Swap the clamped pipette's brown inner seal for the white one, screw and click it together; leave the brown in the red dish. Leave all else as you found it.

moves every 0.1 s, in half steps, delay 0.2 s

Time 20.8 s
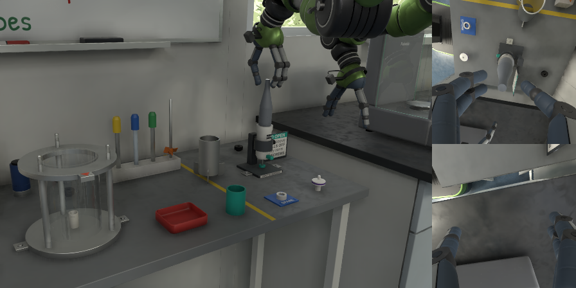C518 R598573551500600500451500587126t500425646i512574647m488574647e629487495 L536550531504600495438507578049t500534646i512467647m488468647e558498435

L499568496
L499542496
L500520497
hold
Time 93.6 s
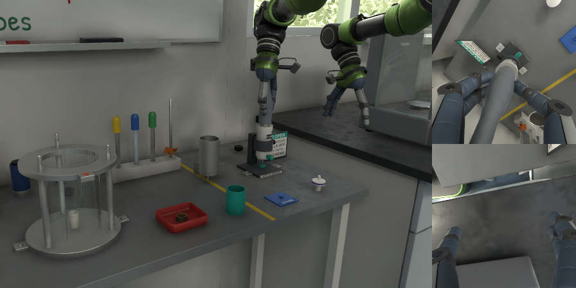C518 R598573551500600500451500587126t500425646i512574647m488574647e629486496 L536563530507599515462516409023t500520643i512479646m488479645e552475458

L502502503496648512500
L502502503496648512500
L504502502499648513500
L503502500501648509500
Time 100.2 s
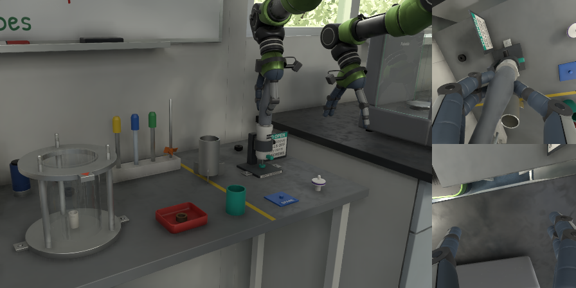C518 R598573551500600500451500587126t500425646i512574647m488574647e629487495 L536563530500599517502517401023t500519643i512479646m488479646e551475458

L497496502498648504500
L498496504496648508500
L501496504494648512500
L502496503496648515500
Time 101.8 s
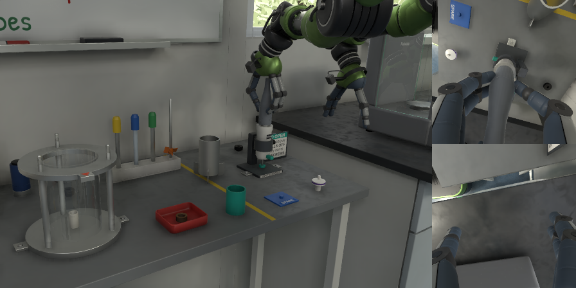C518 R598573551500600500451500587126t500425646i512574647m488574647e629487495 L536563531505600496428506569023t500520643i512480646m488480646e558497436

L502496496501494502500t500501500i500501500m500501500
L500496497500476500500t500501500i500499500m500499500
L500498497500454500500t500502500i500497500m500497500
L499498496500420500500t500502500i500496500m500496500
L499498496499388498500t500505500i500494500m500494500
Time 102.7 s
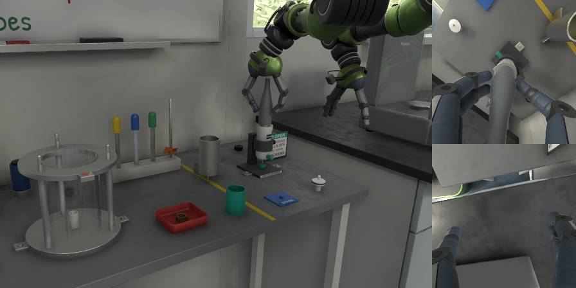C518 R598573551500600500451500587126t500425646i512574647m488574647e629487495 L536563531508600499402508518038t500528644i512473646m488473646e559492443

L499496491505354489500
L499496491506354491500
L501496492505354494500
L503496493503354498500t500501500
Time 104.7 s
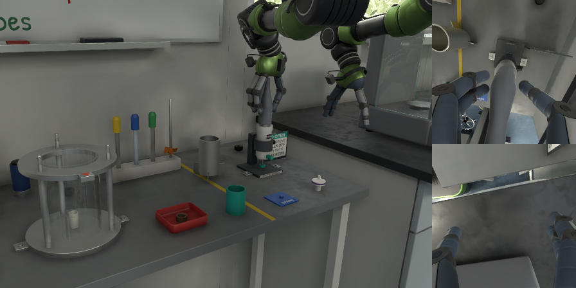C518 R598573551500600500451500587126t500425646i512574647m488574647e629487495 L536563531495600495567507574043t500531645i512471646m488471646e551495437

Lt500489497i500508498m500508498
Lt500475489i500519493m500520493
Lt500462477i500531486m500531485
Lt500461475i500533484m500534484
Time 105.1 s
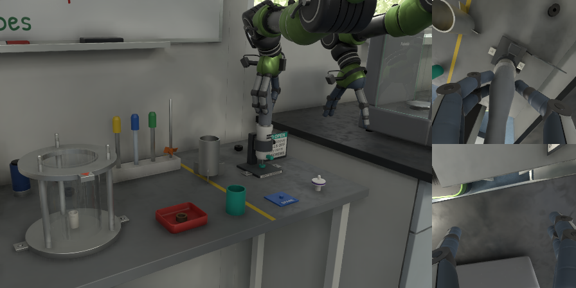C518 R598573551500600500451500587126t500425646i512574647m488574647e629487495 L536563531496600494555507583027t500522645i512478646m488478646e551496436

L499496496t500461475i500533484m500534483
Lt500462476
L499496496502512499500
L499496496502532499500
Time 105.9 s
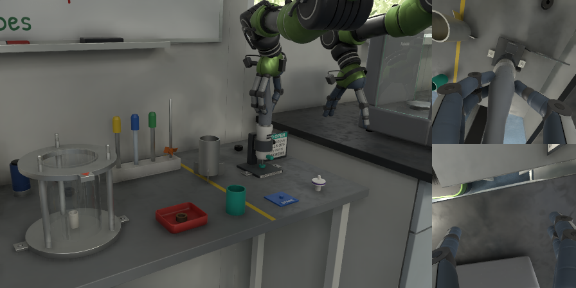C518 R598573551500600500451500587126t500425646i512574647m488574647e629487495 L537563531495600495572507569023t500520643i512479645m488479646e551495438

L500496493497646510500
L500496493498648511500
L500496493501648512500
L497496492502648510500t500463478i500534484
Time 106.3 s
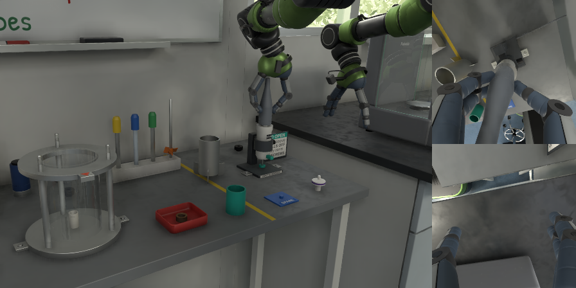C518 R598573551500600500451500587126t500425646i512574647m488574647e629487495 L537564531487599502599513490023t500520643i512479646m488479646e548484450

L495496493502648506500
L494494495502648503500
L493496497501646502500
L493496497501646502500
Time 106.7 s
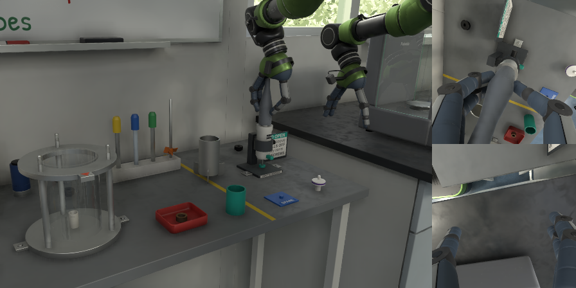C518 R598573551500600500451500587126t500425646i512574647m488574647e629487495 L537564530490599514559517421023t500519643i512479646m488479646e550477456

L494496499500648503500
L496496501500648503500t500464479i500535482m500535482
L497494502498648504500
L497496502496648505500
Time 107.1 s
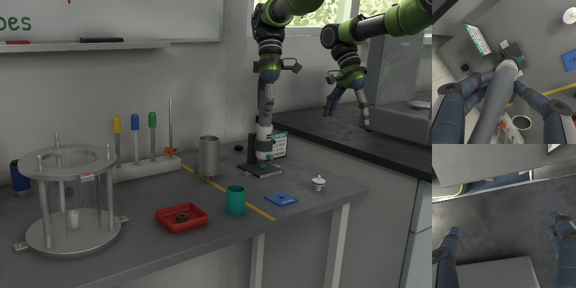C518 R597573551500600500451500587126t500425646i512574647m488574647e629487495 L536564530504599517482517403023t500519643i512479646m488479646e552476458

L500496503496648508500
L501496504495648511500
L502494503495648513500
L504496502498648514500
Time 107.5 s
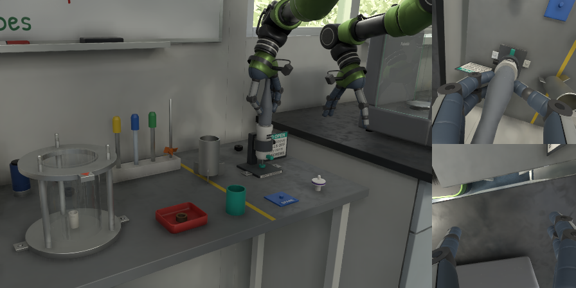C518 R597573551500600500451500587126t500425646i512574647m488574647e629487495 L535564530511599508422514439023t500519643i512479646m488479646e555480455

L506496501501648512500
L504496499501648509500
L504496499503632508500
L503496498503602505500
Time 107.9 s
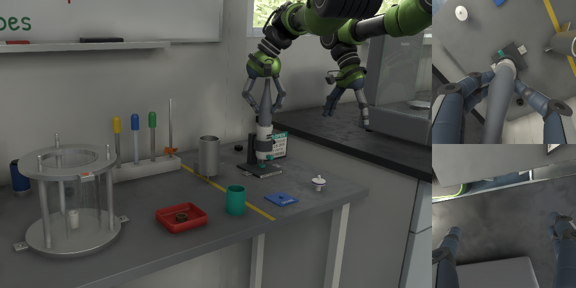C518 R597573551500600500451500587126t500425646i512574647m488574647e629487495 L536564531508600497404508527023t500520643i512480646m488480646e559493442

L503496498504566502500
L500496497503536500500
hold
hold
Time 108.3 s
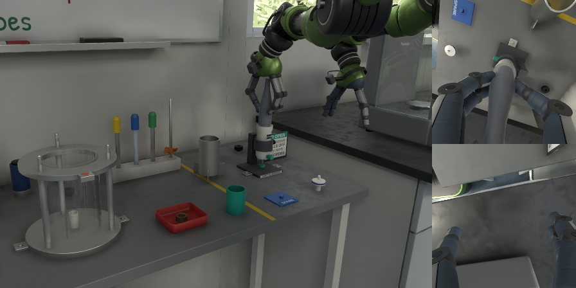C518 R598573551500600500451500587126t500425646i512574647m488574647e629487495 L536564531505600495425507566023t500520643i512480646m488480646e559497437

hold
hold
L502496496501498502500t500470485i500526488m500526488
L502496496501494502500t500489496i500509497m500510497
L502496496501478502500t500501500i500499500m500499500
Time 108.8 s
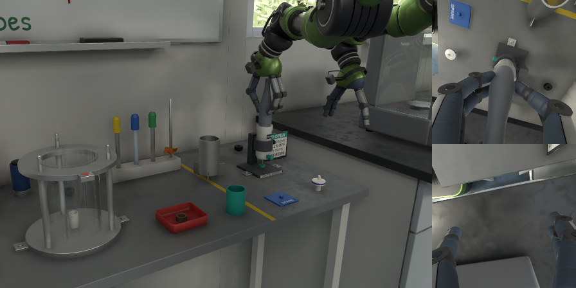C518 R598573551500600500451500587126t500425646i512574647m488574647e629487495 L536564531505600495428506569023t500520643i512480646m488480646e558497436

L499496496500456500500t500502500i500498500m500498500
L499496496500420500500t500502500i500497500m500497500
L499498496499388498500t500502500i500496500m500496500
L499498496499366496500t500505500i500493500m500494500
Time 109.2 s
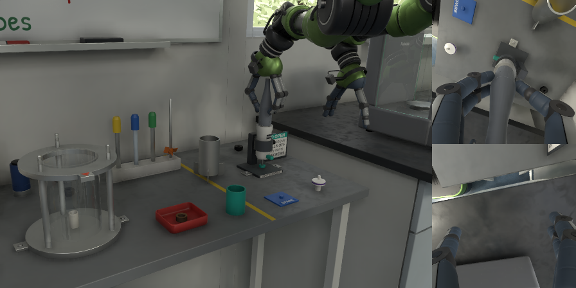C518 R598573551500600500451500587126t500425646i512574647m488574647e629487495 L536563531505600496418506557029t500524644i512478646m488478646e559497437

L499498496500356493500t500507501
L498496494503354490500t500505501
L497496492505354489500t500502501i500499501
L499496491506354491500
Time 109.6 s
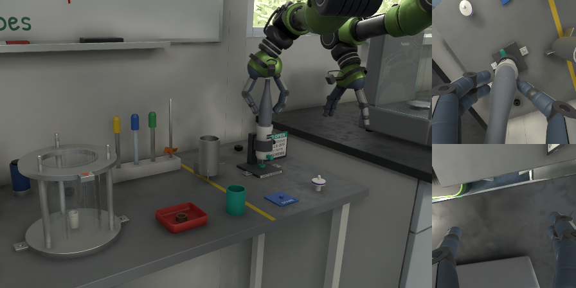C518 R598573551500600500451500587126t500425646i512574647m488574647e629487495 L536564531510600502401510487041t500530645i512471646m488472646e559489446

L499496491506354491500
L501496492505354494500
L501496492503356498500
L503496493502356499500
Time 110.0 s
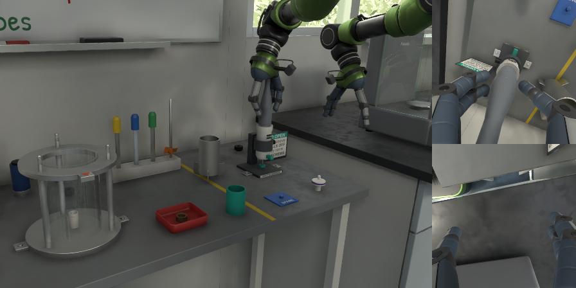C518 R598573551500600500451500587126t500425646i512574647m488574647e629487495 L536564531509599514443516419042t500531645i512471647m488471646e555480455

L503496493500354500500
L504496495500354500500
L504496495499354498500
L502496496498354497500
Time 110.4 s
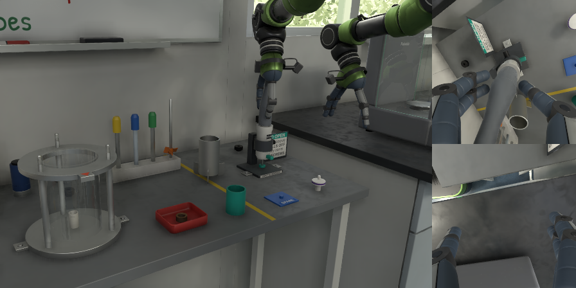C518 R598573551500600500451500587126t500425646i512574647m488574647e629487495 L536564531496598518520518404042t500531645i512471647m488471646e552476458

L502496496498354494500
L502498496496354491500
L500496497498354487500
L500498497500354486500
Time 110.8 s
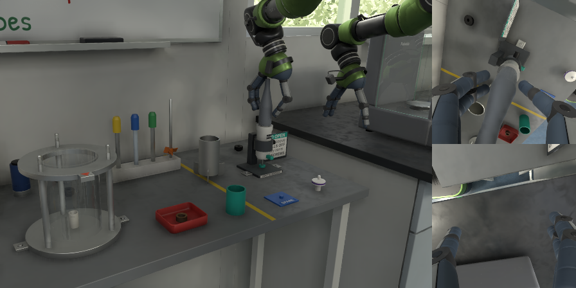C518 R598573551500600500451500587126t500425646i512574647m488574647e629487495 L536564531485599507590516459042t500531645i512471647m488471646e549480454

L500498497502354486500
L500498497504354488500
L500496497506360491500
L500496497505388494500
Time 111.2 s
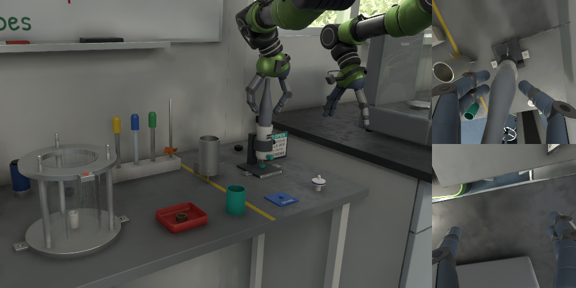C518 R598573551500600500451500587126t500425646i512574647m488574647e629487495 L536564531490599497595510529042t500530645i512471647m488471646e548487447

L502496499503420498500t500496500i500505499m500503500
L502498499502454499500t500488500i500511499m500511500
L502500499500476500500t500490498i500509498m500507499
Lt500498500i500502500m500501500
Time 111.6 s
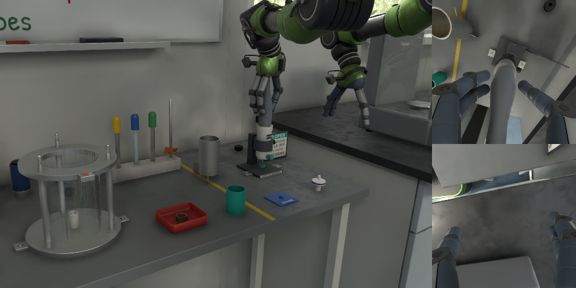C518 R598573551500600500451500587126t500425646i512574647m488574647e629487495 L536563531496600495561506579039t500529645i512473647m488472646e551495437

Lt500493498i500505499m500504499
Lt500476490i500518494m500519494
Lt500468484i500525490m500526490
hold
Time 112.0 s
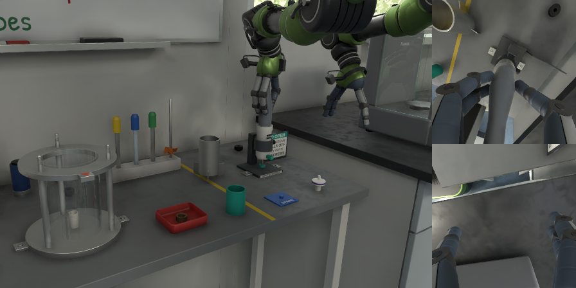C518 R598573551500600500451500587126t500425646i512574647m488574647e629487495 L536563531497600494555506583028t500522645i512478646m488477646e551496436

Lt500470485i500525490
L499496496501522502500t500466481i500529487m500528488
L501496494501560502500
L501498494500598503500t500464479i500531486m500530486
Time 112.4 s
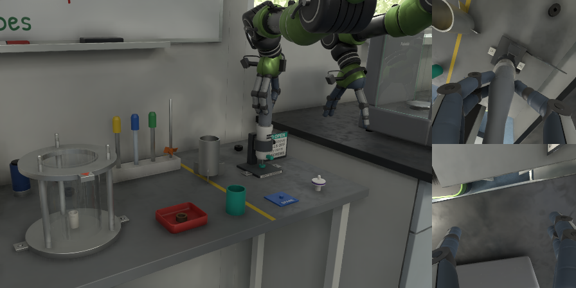C518 R598573551500600500451500587126t500425646i512574647m488574647e629487495 L537564531496600495557507582024t500520644i512479646m488479646e551496437

L501498494496626505500t500461475i500533484m500533484
L501498494496640508500
L501498494497646510500
L500496493498646511500
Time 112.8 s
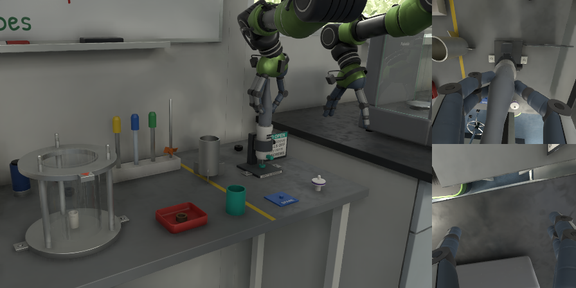C518 R598573551500600500451500587126t500425646i512574647m488574647e629487495 L537564531491600497590509543023t500520644i512479646m488479646e549492442

L499496491501646512500
L497496492502646510500t500462477i500534483
L495496493502648506500
L494496495501648504500
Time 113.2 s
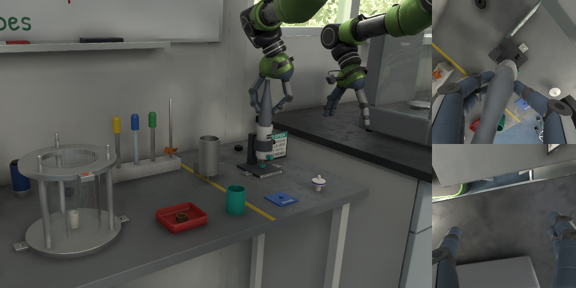C518 R598573551500600500451500587126t500425646i512574647m488574647e629487495 L537564531486599508588516455023t500519643i512479646m488479646e549481453

L493496497500648503500
L493496497500648503500
L494496499501648502500
L494496499501648502500
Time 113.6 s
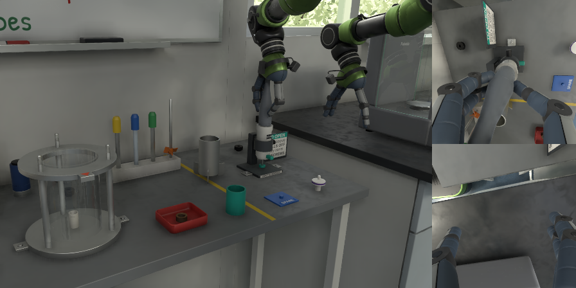C518 R598573551500600500451500587126t500425646i512574647m488574647e629487495 L537564530495599516535517408023t500519643i512479646m488478646e550475458

L496496501500646503500t500463478i500535482m500535482
L497496502497646507500
L498496504496648508500
L501496504495648511500
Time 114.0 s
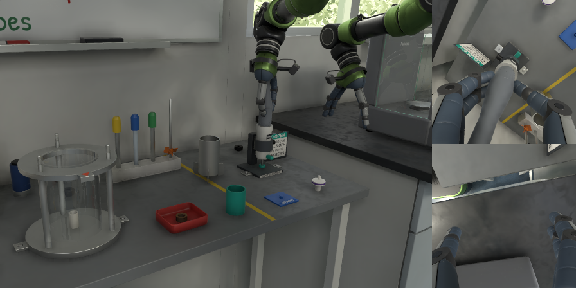C518 R597573551500600500451500587126t500425646i512574647m488574647e629487495 L536564530509599513448516416023t500519643i512479646m488478646e554478456

L502496503495648513500
L504496502498648514500
L504496502501648512500
L504496499501644509500
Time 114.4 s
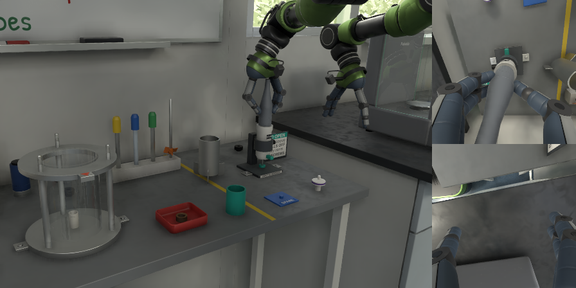C518 R597573551500600500451500587126t500425646i512574647m488574647e629487495 L535564531511599503405511472023t500519643i512479646m488479646e557484452

L504496499503638508500
L503496498503610505500
L503496498502570503500
Lm500532484
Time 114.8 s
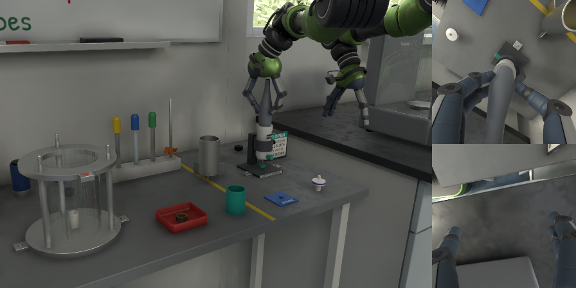C518 R597573551500600500451500587126t500425646i512574647m488574647e629487495 L536564531506600496413507548023t500520643i512479646m488480645e559494441

hold
hold
hold
Lt500470485i500528488m500524489
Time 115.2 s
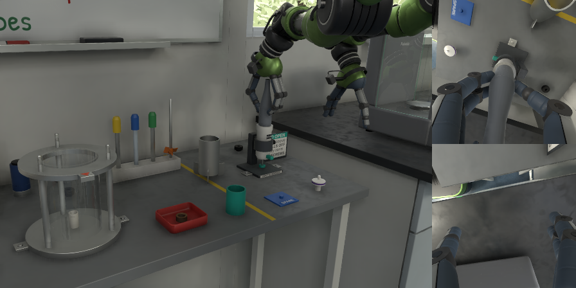C518 R598573551500600500451500587126t500425646i512574647m488574647e629487495 L536564532504600495424506564023t500520643i512479646m488481645e559497437

Lt500489496i500510497m500509497
Lt500501500i500499500m500499500
Lt500502500i500498500m500498500
Lt500502500i500497500m500497500
Lt500503500i500496500m500496500
Lt500509500i500492500m500489500
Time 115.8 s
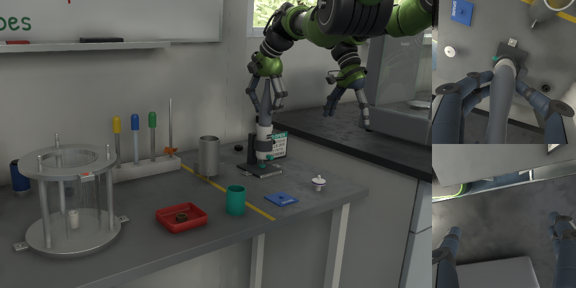C518 R598573551500600500451500587126t500425646i512574647m488574647e629487495 L536564531504600495425506565030t500524644i512476646m488478646e559497437

Lt500511501i500493500m500487500
Lt500507501i500494500m500492501
Lm500497501
hold
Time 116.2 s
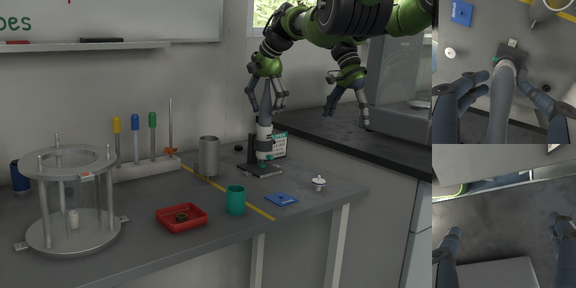C518 R598573551500600500451500587126t500425646i512574647m488574647e629487495 L536564531504600495425506566047t500533645i512470646m488468646e559497436

Lm500501500
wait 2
L500476497
L500450497
L500418497
L500398497
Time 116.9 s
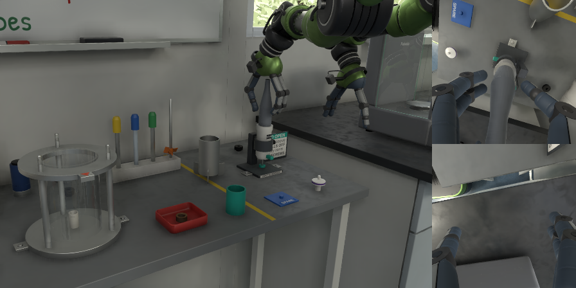C518 R598573551500600500451500587126t500425646i512574647m488574647e629487495 L536562531504600495425506566049t500534645i512467646m488467647e559497436

L500386497
L499382496t500505500i500495500m500495500
L496386483500498500500i500494500m500494500
L490396465500492500500m500495500
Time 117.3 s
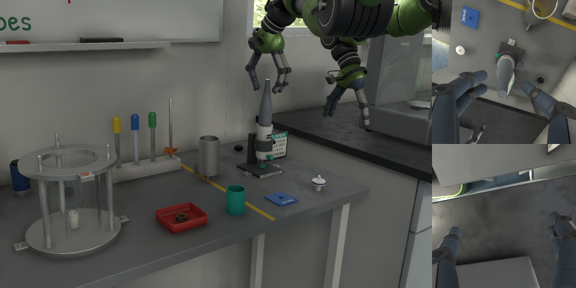C518 R598573551500600500451500587126t500425646i512574647m488574647e629487495 L536546531504600496425506566049t500534645i512467646m488467646e559497436

L480424433500480500500
L470454401500468500500
L461478378500458500500
L457492366499454498500
